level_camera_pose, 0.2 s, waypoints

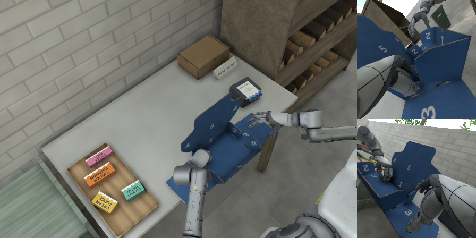R 319 1290 869, -56 83 1, -79 -54 29, 96, tips 9 -5 134, 25 107 135, 7 107 135, -11 108 131. L 59 1356 741, 7 94 32, -56 31 -77, 0, tips 19 -49 131, 25 -64 136, 6 -62 133, -11 -58 131. Base. Camera 2173, -4 81 59, 100 4 0
R580823467444583501421446529096t500500500i500500500m500500500r500500500 L515839435507594532444531423000t500500500i500500500m500500500r500500500 B500500500

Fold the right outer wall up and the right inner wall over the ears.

R594826472433574496432440542097t500499500 L515841435508594532444531423000t499494498i498513496m500501500r500503499
